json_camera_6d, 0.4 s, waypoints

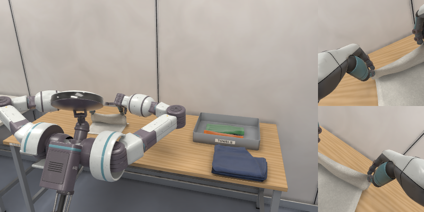R -275 53 2112, -2 75 66, 9 -65 75, 0, tips 23 52 151, 31 72 154, 5 67 153. L -508 42 2116, 12 75 65, -8 66 -74, 0, tips 23 -49 152, 30 -69 155, 6 -66 153. Base. Camera 1799, -2 -92 -40
{"right": {"position": [-0.275, 0.053, 2.112], "rotation": [-0.996, -0.076, 0.051, 0.089, -0.655, 0.751], "gripper": 0.000, "thumb": [0.023, 0.052, 0.151], "index": [0.031, 0.072, 0.154], "middle": [0.005, 0.067, 0.153]}, "left": {"position": [-0.508, 0.042, 2.116], "rotation": [0.989, -0.038, -0.143, -0.082, 0.663, -0.744], "gripper": 0.000, "thumb": [0.023, -0.049, 0.152], "index": [0.030, -0.069, 0.155], "middle": [0.006, -0.066, 0.153]}, "base": [0.000, 0.000, 0.000]}

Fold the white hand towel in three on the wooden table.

{"right": {"position": [-0.277, 0.063, 2.107], "rotation": [-0.996, -0.076, 0.050, 0.088, -0.656, 0.749], "gripper": 0.000, "thumb": [0.023, 0.062, 0.147], "index": [0.030, 0.061, 0.150], "middle": [0.006, 0.065, 0.152]}, "left": {"position": [-0.510, 0.054, 2.109], "rotation": [0.988, -0.034, -0.151, -0.091, 0.661, -0.744], "gripper": 0.000, "thumb": [0.023, -0.063, 0.147], "index": [0.029, -0.057, 0.151], "middle": [0.006, -0.064, 0.152]}, "base": [0.000, 0.000, 0.000]}
